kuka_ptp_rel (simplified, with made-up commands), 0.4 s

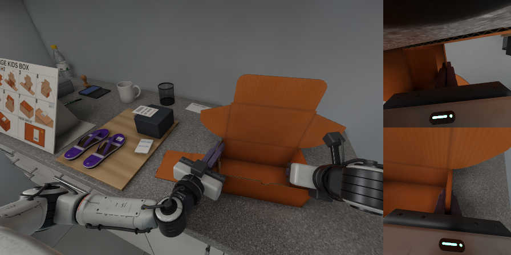R joints 100 38 -116 114 43 -56 86, 564 -114 23, 66 14 -73, 20 -98 -1, 10. L joints 27 40 -67 125 -44 -67 -98, 528 115 72, 99 -11 -5, 11 99 0, 2. Torso joints 373. Base. Head 25 38. Camera 145 36 445, 72 33 -61, 42 -91 0

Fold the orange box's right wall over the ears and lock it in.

R: PTP_REL {A1 2.77, A2 0.36, A3 0.90, A4 0.30, A5 6.51, A6 -0.31, A7 -3.82}
R: GRIP(0.0)
L: PTP_REL {A1 -0.24, A2 0.14, A3 -0.08, A4 0.50, A5 -0.35, A6 -0.34, A7 -0.06}
L: GRIP(20.0)
